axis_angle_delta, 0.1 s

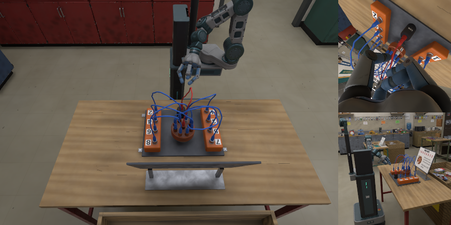R -130 -358 237, -26 -72 -64, 94 -33 0, 23, tips 0 -26 157, -15 0 130, 0 16 158, 23 0 97. Base. Camera -242 -1184 990, 1 62 -78, 100 -1 0

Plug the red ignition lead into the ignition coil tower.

position: -0.1 0.5 -0.1; rotation: -0.20 -0.21 0.96 0.7; gripper: 2.3; thumb: 0.0 -0.1 0.0; index: -0.3 0.0 -0.3; middle: 0.0 0.0 0.0; ring: 0.1 0.0 0.2
base: 0.0 0.0 0.0
